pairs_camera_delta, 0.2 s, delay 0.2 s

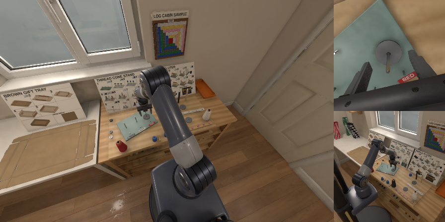R -167 20 895, 0 62 79, 95 -24 19, 70. Base. Camera 1533, 0 -63 -78

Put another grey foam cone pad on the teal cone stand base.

position x=+59 y=-55 z=-34 rotation rx=-0.3 ry=-1.2 rz=-1.5 | base forward=+0 left=+0 turn_left=+0.0
